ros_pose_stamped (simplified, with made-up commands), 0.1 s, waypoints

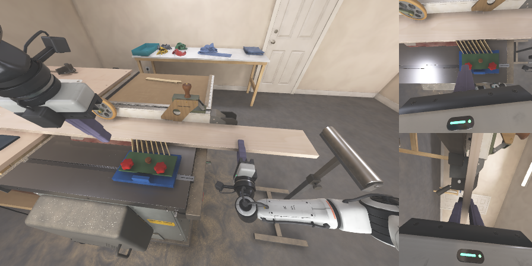R 538 -180 930, 99 -15 0, 0 0 100, 19. L 408 259 1114, 31 0 -95, 0 -100 0, 0. Base. Head 0 44. Camera 152 -1 1373, 72 0 -69, 0 -100 0
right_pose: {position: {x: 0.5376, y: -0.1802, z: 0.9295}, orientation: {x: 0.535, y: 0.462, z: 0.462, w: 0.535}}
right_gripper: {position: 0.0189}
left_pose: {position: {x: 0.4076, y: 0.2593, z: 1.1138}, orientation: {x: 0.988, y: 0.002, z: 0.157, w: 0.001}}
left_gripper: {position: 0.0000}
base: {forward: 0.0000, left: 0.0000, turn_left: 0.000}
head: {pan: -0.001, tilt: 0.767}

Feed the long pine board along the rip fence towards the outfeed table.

right_pose: {position: {x: 0.5450, y: -0.1165, z: 0.9305}, orientation: {x: 0.529, y: 0.470, z: 0.467, w: 0.530}}
right_gripper: {position: 0.0000}
left_pose: {position: {x: 0.4078, y: 0.2599, z: 1.1134}, orientation: {x: 0.988, y: 0.003, z: 0.156, w: -0.001}}
left_gripper: {position: 0.0004}
base: {forward: 0.0000, left: 0.0000, turn_left: 0.001}
head: {pan: 0.015, tilt: 0.764}
